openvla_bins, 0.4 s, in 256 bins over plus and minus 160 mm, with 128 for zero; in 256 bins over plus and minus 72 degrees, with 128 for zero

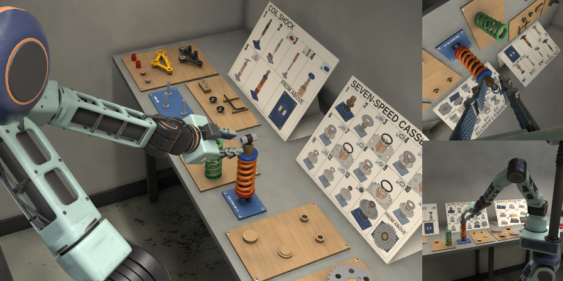R 50 7 1291, 55 6 84, -34 -90 29, 32. Base. Camera 1053, 1 -77 -64

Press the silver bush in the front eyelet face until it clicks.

124 127 121 128 128 128 59 128 128 128
